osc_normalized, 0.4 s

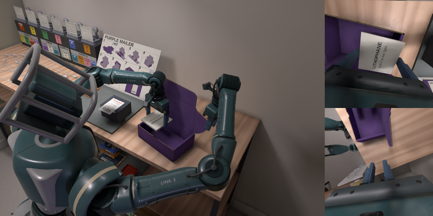R 521 -252 1084, 0 18 -98, 100 0 0, 23. L 494 17 971, 0 0 -100, 0 100 0, 105. Base. Camera -134 -613 1726, 57 54 -61, 70 -71 2

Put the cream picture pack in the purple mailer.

[0.000, 0.000, 0.000, 0.000, 0.000, 0.000, 0.58, 0.047, -0.499, -0.032, 0.004, 0.005, 0.001, -0.86, 0.000, 0.000, 0.000]
